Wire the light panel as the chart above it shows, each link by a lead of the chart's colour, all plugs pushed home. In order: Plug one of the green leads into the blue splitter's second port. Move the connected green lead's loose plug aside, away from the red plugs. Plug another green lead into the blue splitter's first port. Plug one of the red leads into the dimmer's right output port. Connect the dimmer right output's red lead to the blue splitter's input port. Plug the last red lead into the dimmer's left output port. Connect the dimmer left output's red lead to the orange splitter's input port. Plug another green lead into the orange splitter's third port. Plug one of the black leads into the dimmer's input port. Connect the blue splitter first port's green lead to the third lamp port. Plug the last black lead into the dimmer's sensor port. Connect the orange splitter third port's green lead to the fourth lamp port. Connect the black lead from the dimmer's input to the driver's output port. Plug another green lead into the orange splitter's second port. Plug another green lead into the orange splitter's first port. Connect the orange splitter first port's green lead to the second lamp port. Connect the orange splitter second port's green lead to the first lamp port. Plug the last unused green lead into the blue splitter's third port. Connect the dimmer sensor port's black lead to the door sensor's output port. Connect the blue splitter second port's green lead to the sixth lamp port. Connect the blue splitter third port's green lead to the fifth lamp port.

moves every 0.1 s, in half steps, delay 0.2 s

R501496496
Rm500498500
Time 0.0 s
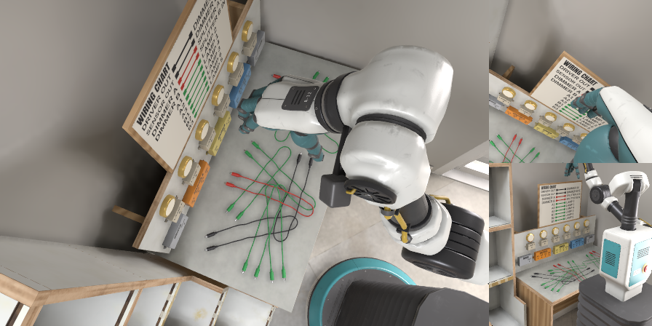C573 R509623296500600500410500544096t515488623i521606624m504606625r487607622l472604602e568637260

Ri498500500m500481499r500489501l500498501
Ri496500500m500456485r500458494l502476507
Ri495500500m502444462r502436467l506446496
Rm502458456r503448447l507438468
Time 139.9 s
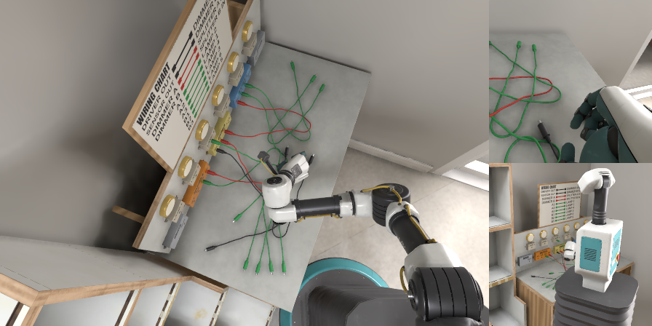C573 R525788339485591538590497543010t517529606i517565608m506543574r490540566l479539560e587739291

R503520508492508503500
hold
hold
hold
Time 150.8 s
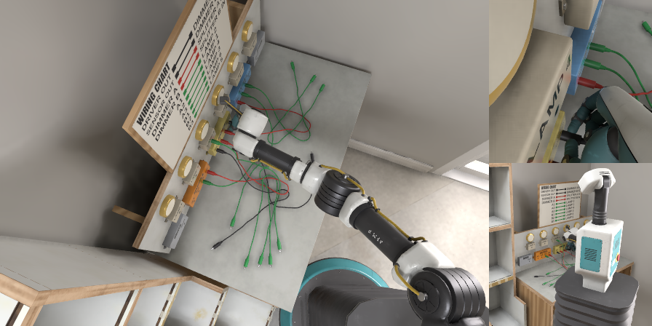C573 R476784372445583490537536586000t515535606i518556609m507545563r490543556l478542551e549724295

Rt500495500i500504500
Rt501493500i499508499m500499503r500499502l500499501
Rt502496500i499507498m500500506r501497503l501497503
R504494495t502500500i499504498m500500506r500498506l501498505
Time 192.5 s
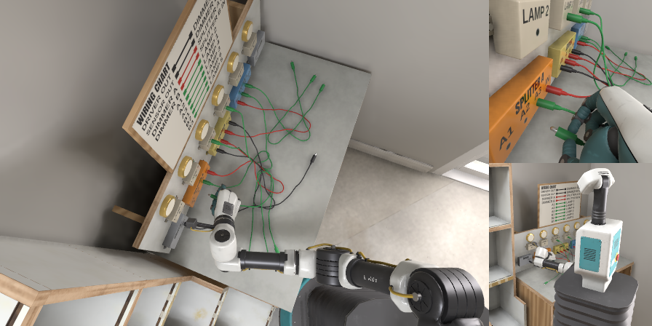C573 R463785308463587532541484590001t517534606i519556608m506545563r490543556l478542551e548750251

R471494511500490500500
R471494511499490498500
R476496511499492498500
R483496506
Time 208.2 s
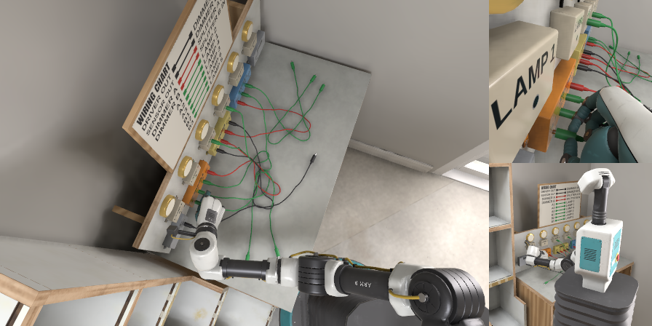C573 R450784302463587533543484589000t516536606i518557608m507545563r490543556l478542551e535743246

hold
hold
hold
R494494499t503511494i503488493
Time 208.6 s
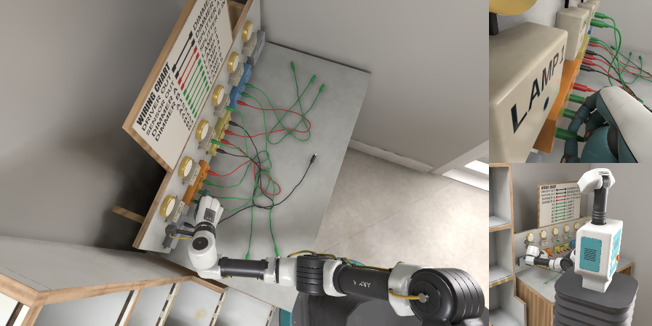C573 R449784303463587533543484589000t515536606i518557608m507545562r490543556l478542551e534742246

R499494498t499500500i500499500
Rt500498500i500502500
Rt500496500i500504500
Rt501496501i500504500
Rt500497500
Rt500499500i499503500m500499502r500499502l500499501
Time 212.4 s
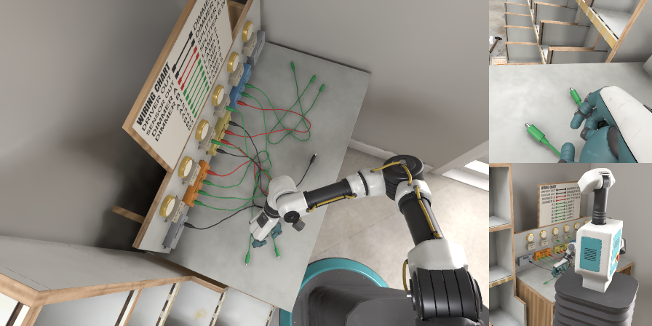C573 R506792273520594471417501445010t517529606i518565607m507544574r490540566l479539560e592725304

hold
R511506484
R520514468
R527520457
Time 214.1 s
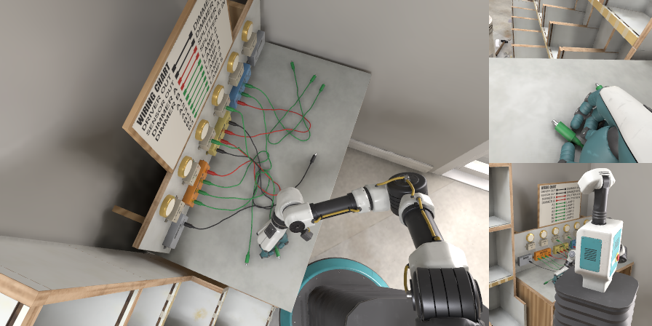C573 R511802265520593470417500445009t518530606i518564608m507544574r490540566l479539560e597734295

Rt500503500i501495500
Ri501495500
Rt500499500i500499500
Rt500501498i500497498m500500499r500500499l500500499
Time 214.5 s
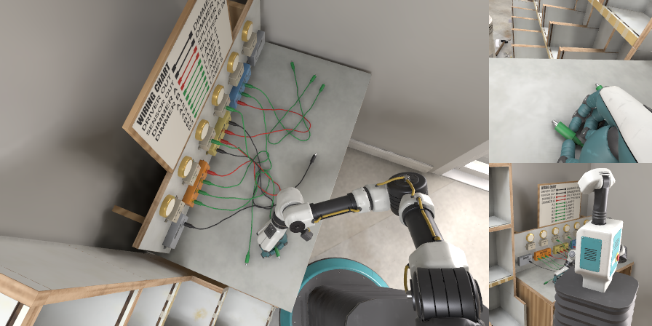C573 R511801265520593470417500445003t518534607i519559608m507544574r490540566l479539560e597734295

Rt501505497i501494496m500500497r500500497l500500497
Rt501508496i502492495l501500497
Rt501505497i501495497m500500497r500500497
Rt500504499i500496499m500500497r500500497l501501497
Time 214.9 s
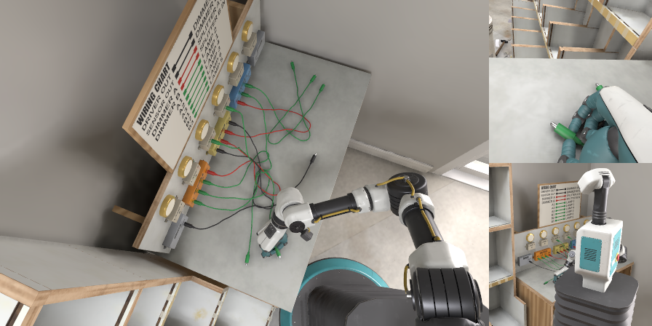C573 R511802265520593470417500445001t518534605i519557607m507544572r490540564l479539557e597734295

Rt500502500i500497500m500500497
Ri500497499m500500497r500500497
Rt501503499i501496498m500500497r500500497l500500498
Rm500500497l500500498
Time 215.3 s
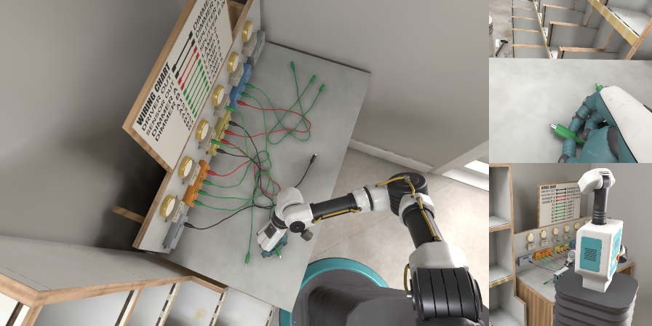C573 R511802265520593470417500445001t518534606i519557608m507544568r490540561l479540555e597734295

Rm500500497r500501498
R501492497r500501498l500501498
R501486497m500501498
R499476498r500501499
R497470499r500501499l500501499
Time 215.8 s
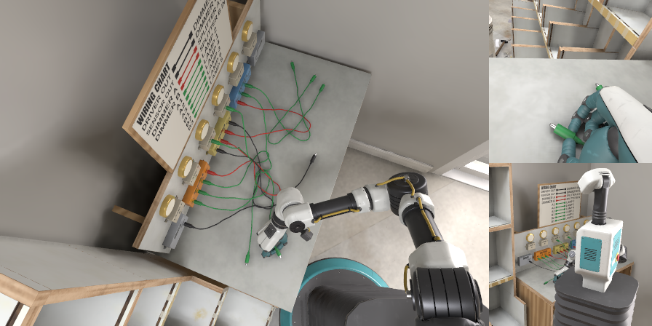C573 R512801265520593470417500445001t518534606i519557607m507544564r490540558l479540552e597733296

R496464500506504494500
R492462503509512485500
R484456508514524477500m500500499r499501499
R473452517517534475500t500504498i500495498
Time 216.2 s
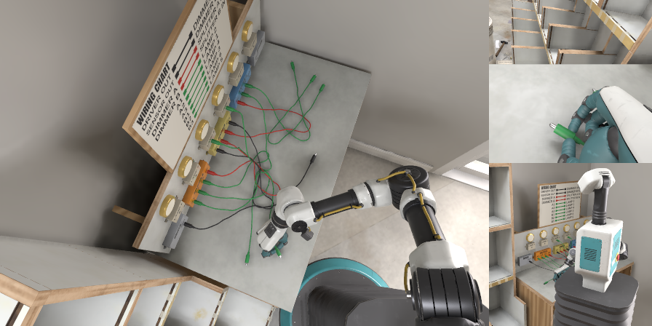C573 R511795265523593472415505447002t518534606i519557607m507545563r490541557l478541551e597729300

R465452527519546474500i500496498r499502499
R461454532520554475500i501495498
R458458534519560481500r500501500
R457460537516560485500t501505498i501495497
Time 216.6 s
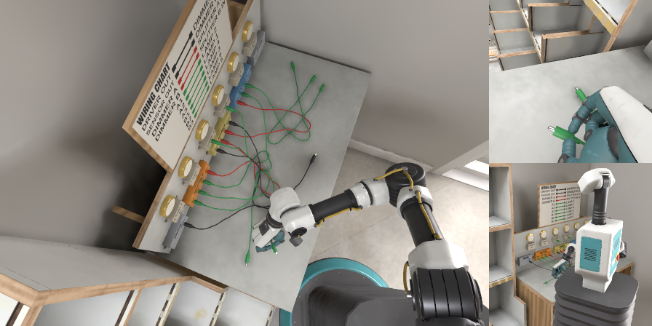C573 R507788269530592475408522468001t518535606i518557607m507545562r490543556l478542551e593729300

R458462538515562490500t501506497i501493496
R461462539515562493500t501507497
R464464540513564499500t501509496i502492495
R464464540513564501500t501510495i502491494
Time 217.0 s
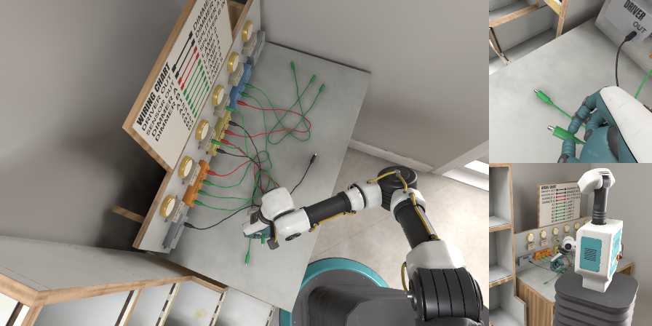C573 R499781277528592473405532508001t518534606i519557608m507545562r490543556l478542551e588732298

R466464540512564504500
R466462540510564508500t501511495i502489494
R469462541509564511500
R469460541507562512500
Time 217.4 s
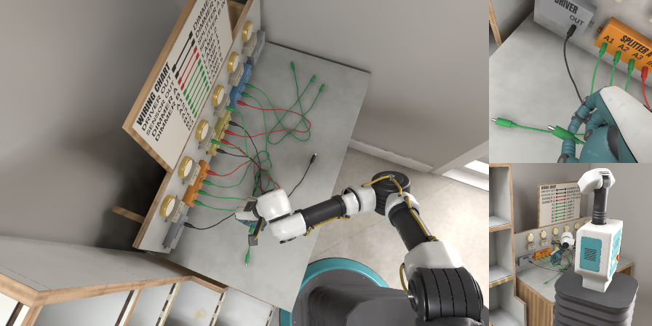C573 R492774284516594470417529548001t518535606i519557608m507545562r490543556l478542551e585735295

R472462542507562515500
R472460542506562517500
R472464542503562519500
R470464543501562521500
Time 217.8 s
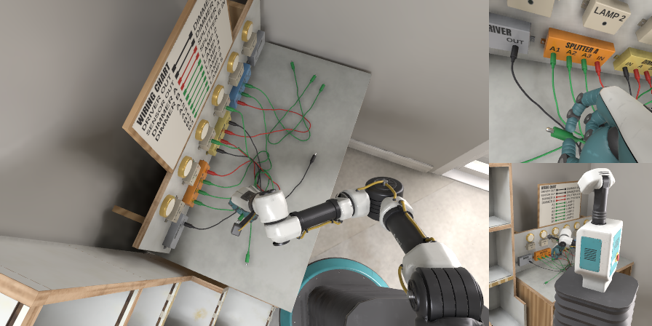C573 R486768293495596472441520578001t518535607i523556608m507545562r490543556l478542551e581738292

R467468542500560522500
R465470541498560523500t502510495i498490494
R460476542497560521500t502511494i498489493
R456480542497560521500t502508496i498492496
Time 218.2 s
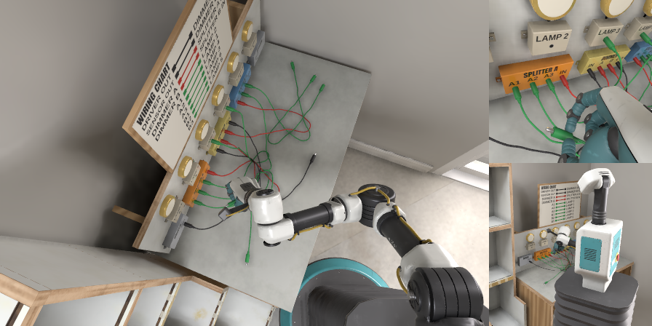C573 R478761302470593480478514597001t518535607i522556608m507545562r490543556l478542551e574741288

R454486539496554517500t502509495i500492495
R457490532497546514500t502508495i501493496
R463496524498534508500t502510495i502492496
R471500514499524506500t501506497i501495498
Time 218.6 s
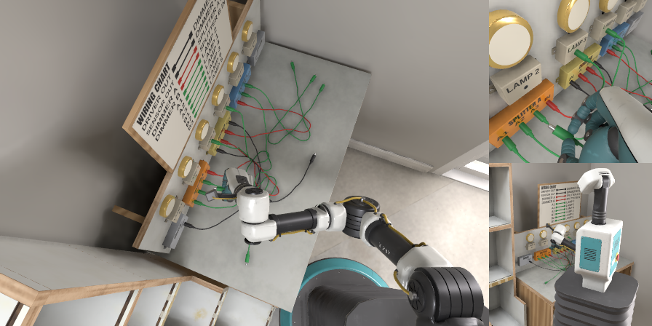C573 R470758310455589489508516598001t518534607i519556608m507545562r490543556l478542551e562744280

R483500506499514503500i500496498
Rt501505497
hold
hold
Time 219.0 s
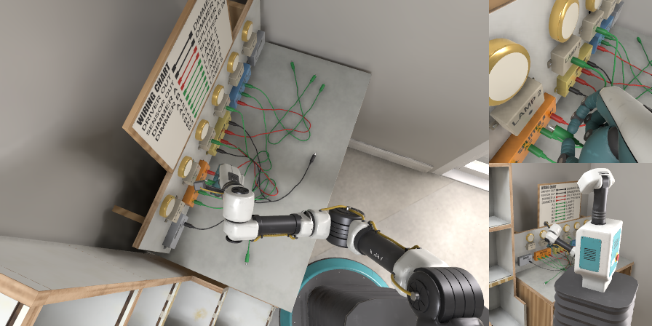C573 R465759313451587495522517596001t519534607i518556608m507545562r490543556l478542551e556744276

hold
hold
R503494498
hold
hold
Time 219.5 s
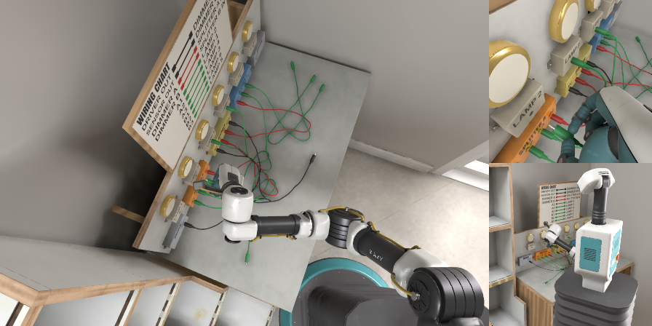C573 R465759313451587495522517596001t519534607i518556608m507545562r490543556l478542551e556744276

hold
R494496502500498500500
R484494505500496500500
R475492509
R475492509501494502500
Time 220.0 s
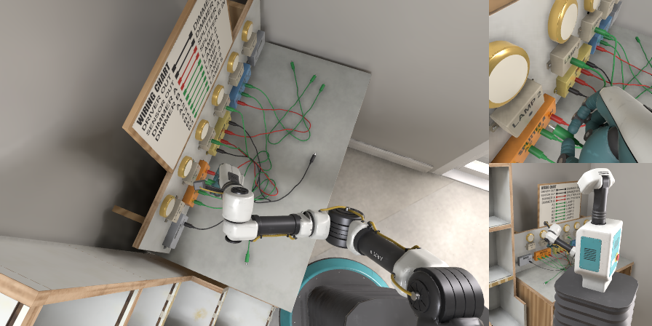C573 R464758313451587495521517596001t519534607i518556608m507545562r490543556l478542551e555744276

R478496507
R484496505
R488496503
R492494503
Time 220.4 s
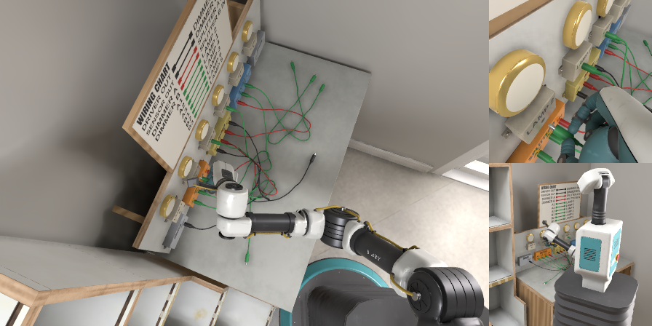C573 R460758315451587494518517597001t519534607i518556608m507545562r490543556l478542551e552743276

R494490502
R496486500
R497488499
Rt500506497i501494496
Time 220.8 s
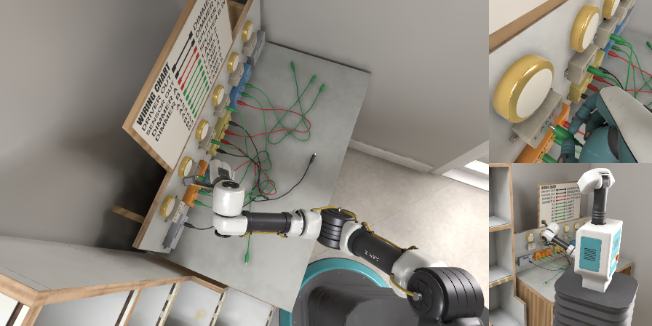C573 R458757316451587494518517597001t519534607i518556608m507545562r490543556l478542551e550742276

Rt501507497i502493496
Rt501508496i502492495
Rt501510495i502491494
Rt501511495i501490494
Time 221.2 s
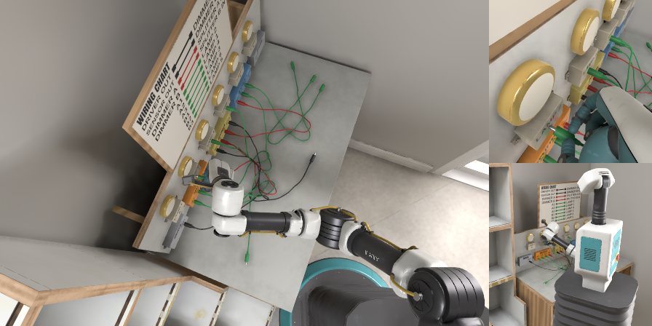C573 R458757316451587494518517597001t519534606i519556608m507545562r490543556l478542551e550742276

R499496498500502500500t501512494i501488493
R496496498501514497500t502518489i503484489m500500501
R492496498498528494500t502520487i503481486
R489496498498534494500t503518489i498483488m500501500
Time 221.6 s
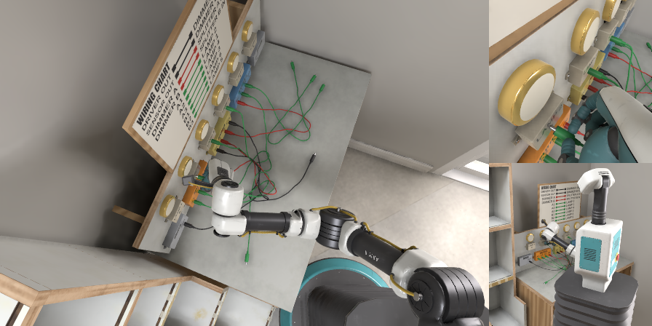C573 R458757316451587494519517597001t518535607i523556609m507545562r490543556l478542551e548742275

R487496499497532495500t504517490i501484489
R488496500498522497500t505519488i503483487m500500499
R488496503499512498500t506521486i504481485
R490496504t506522486i504480485
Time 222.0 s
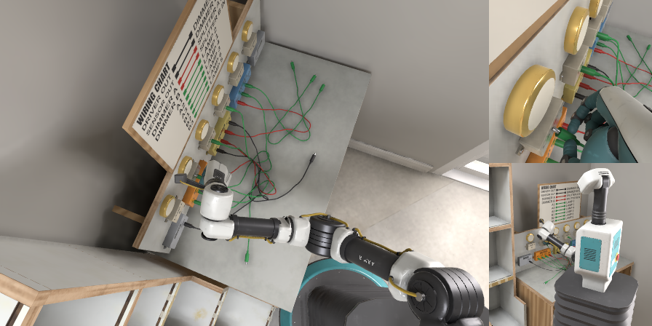C573 R456757316454589502538518591001t516535607i519556608m507546563r490543556l478542551e540739269

hold
hold
hold
hold
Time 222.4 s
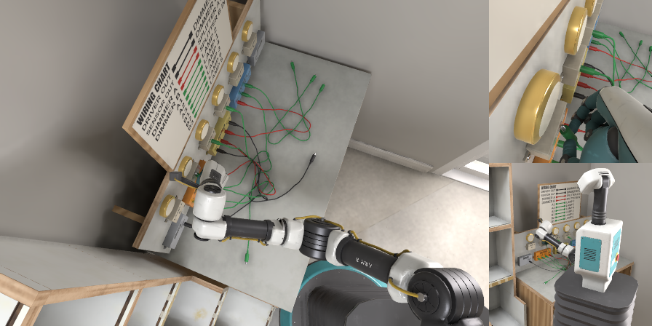C573 R455757317454589504541518589001t517535606i519557609m507545562r490543556l478542551e538738268

hold
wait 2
R503496498t505518490i504483488
R507498496t505515492i503485490
R515498493t505513493i503487491
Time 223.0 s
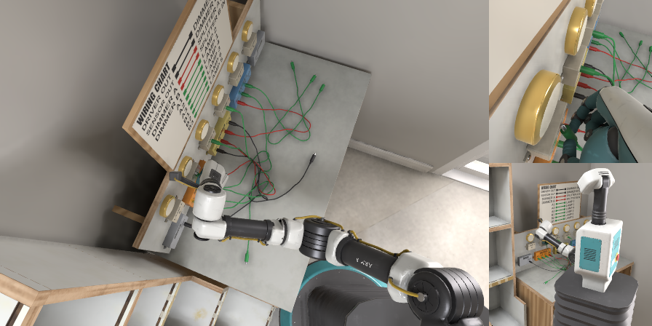C573 R455757317454589504541517589001t517535606i519557609m507545562r490543556l478542551e538739268

R520498490t503512494i502489493
R534496486t501509495i502492495
R542496480t499505498i501496498
R546500476503494498500t499504498i501497498
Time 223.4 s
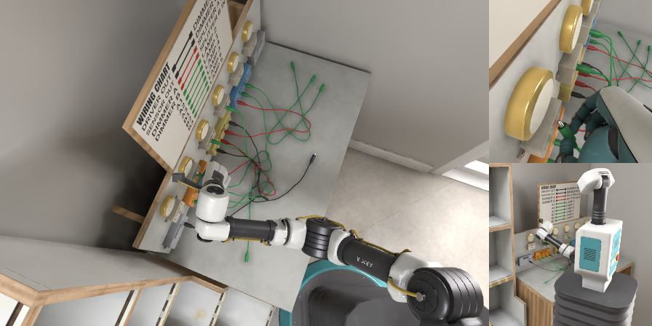C573 R458757316454589504541518590001t521534607i519556608m507545562r490543556l478542551e541740269

R542506469505488497500m500500501
R542518450508476495500r500500501l500500501
R540532432508464495500m500500502
R539550412507450493500
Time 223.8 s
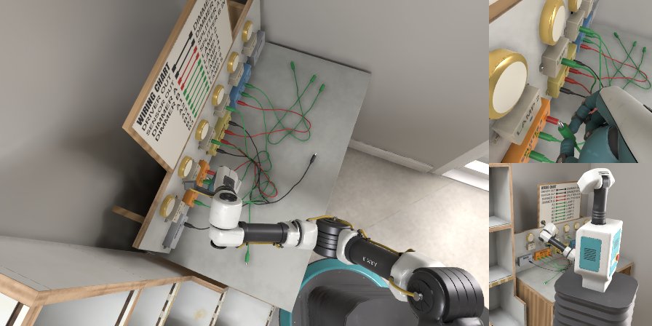C573 R465758310455589503535514593002t519534607i519557608m507545563r490543556l478542551e550746269

R535562402506440494500r500499501
R529574396506436494500
R525580397506436494500
R518588398505436497500t499505498i500495498r500500499l501500500
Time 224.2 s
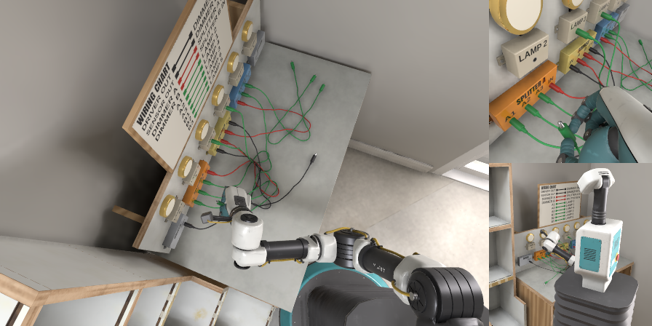C573 R472770293460591492501509600002t519534607i519557608m507545564r490542557l478542552e565754260

R514592403507438500500t500506497m500500499r500501499
R511590420508448502500t500505498
R509580440508460502500t500506497r500501499l500500499
R503564463507474500500t500507497i501494497
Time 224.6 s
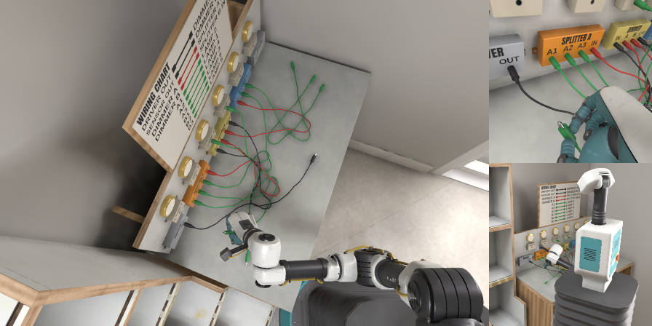C573 R475787275467593482463504593002t519534607i518557608m507545563r490543557l478542552e579759247

R500550478507484500500t500508496i501493496
R498536489t500507497i501494497
R500528496503498501500t500504498i501496498
R500520500l501500501
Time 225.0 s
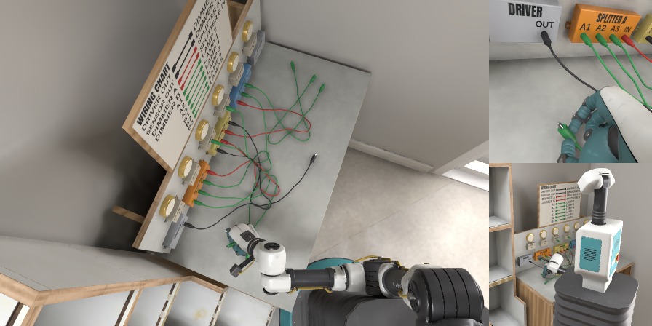C573 R476797270469593482451500587001t518534607i518557608m507545563r490543556l478542551e582759243

R500514500m500500501r500499501
R502510499t500503498
Rt500502499i500497499
Rt500501500i500499500r500501500
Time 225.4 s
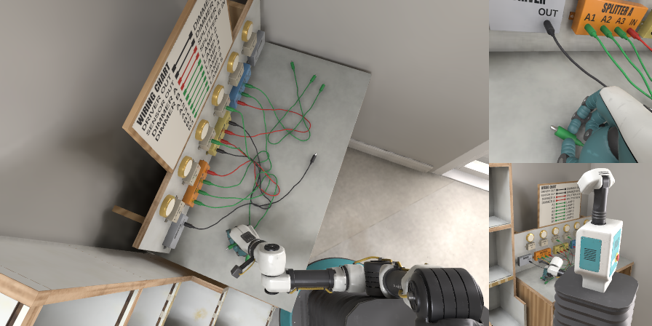C573 R476801270469593483451500587001t518535606i519557608m507545564r490542557l479542552e582759243

Rt500499500i500501500m500500499r500501499
Rt500496501i500504500
Rt500495501i500505500
hold
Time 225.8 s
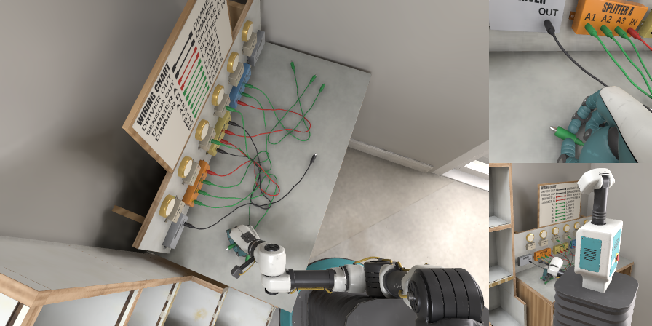C573 R476801270469593483451500587003t519533606i519558608m507545563r490543557l479542552e583759242

Rt499500500i499503500m500499504r500498502l500499502
Rt499501499m500500506r500499504l500500503
Rt499499499i499503500m500500506l500499503
Rm500500506r500499503l500499502
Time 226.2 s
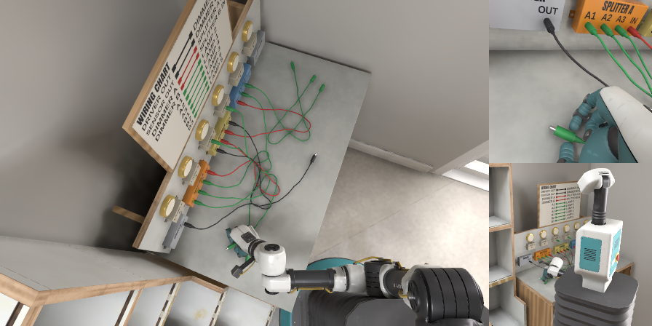C573 R476801270469593483451500587008t518531607i518563608m507544567r490542559l478541553e583759242

Rm500499505r500500502l500499502
Rr500500502
Rr500500502l500500502
Rm499500501r500500502
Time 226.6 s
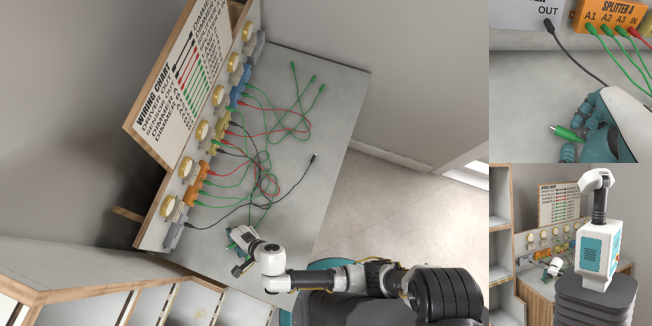C573 R476801270469593483451500587010t518529606i517565608m507544573r490542562l478540556e583759242

Rr500500502l500500502
Rr500500502
hold
Rr500499501l501500501
Rr500499501
hold
R499498498l500499501
hold
hold
R500498500
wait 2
R498498497
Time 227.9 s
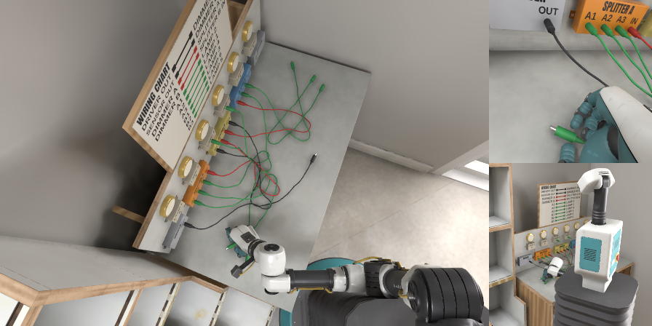C573 R476801270469593482451500587010t518529606i517565608m506543574r490540566l478539560e582759243

R496498498500502500500
R496500498
R499502498500502500500
hold
hold
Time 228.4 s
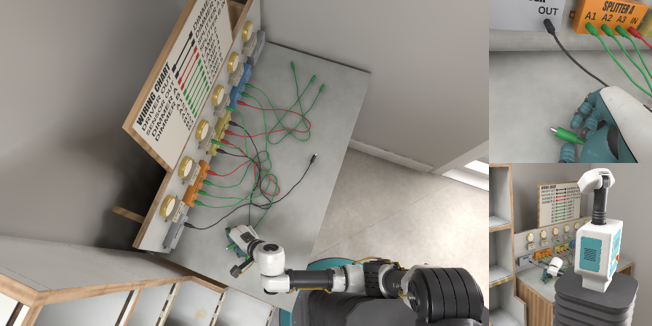C573 R475802270468593483452500588010t518529606i518565608m506543574r490540566l478539560e582759242

hold
Rt500505500i501495500
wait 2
Ri500495500
Ri500495500
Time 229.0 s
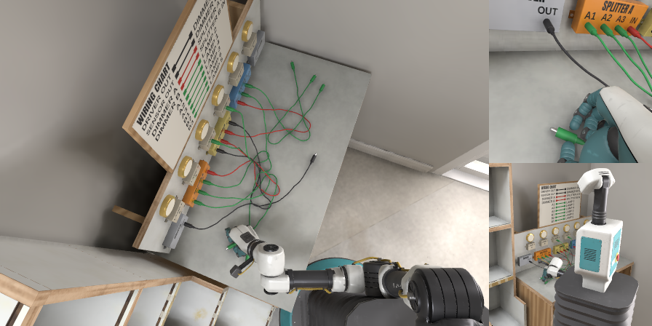C573 R475802270468593483452500588005t518533606i518561608m506543574r490540566l478539560e582759242

Rt500498500i500495500
Rt500500499i500499499
Rt501504498i501496498m500500498r500500498l501501498
R501500497t501509496i501494496m501500497r500500497
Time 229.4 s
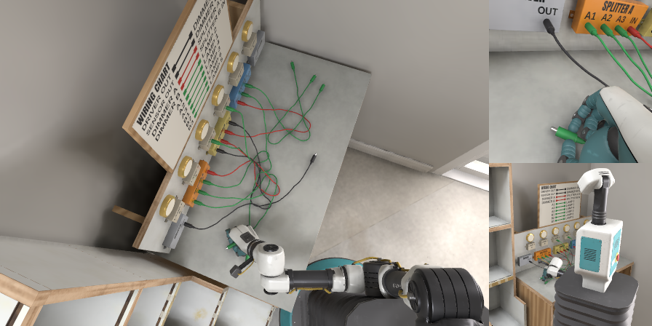C573 R475802270468593483452500588003t518532606i518557608m506543574r490540566l478539560e582759242

Ri501493496l501500497
Ri501493497m500500497r500500497l500500497
Rt500504499i501496499m500500497r500500497
Rt500503500i501497500m500500497l500500498
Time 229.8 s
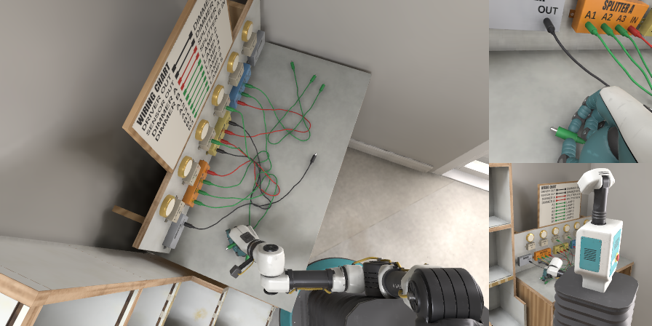C573 R475802270468593483452500588000t518535605i519556607m507543571r490540563l479539557e582759242

Rt500504499i501496499m500500497r500500497l500501498
Rt500505498i500495498m500500497l501501498
Rt501507496i501493496m500500497r500501497l500501498
R499494498t500509495i501491495m500500497l500501498
